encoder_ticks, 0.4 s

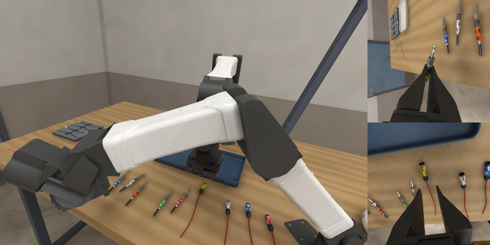R joints 60 40 61 74 91 5, 267 64 68, 6 6 -100, -82 57 -2, 28. L joints 10 46 63 40 43 47, 546 67 104, 21 -78 -59, -30 52 -80, 8. Camera 446 488 426, -22 -89 -40, -98 22 5
2736,2507,2746,2887,3086,2104,28,2160,2575,2766,2509,2533,2583,8

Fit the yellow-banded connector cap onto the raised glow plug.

2726,2524,2775,2861,3076,2088,28,2160,2575,2766,2509,2533,2583,0
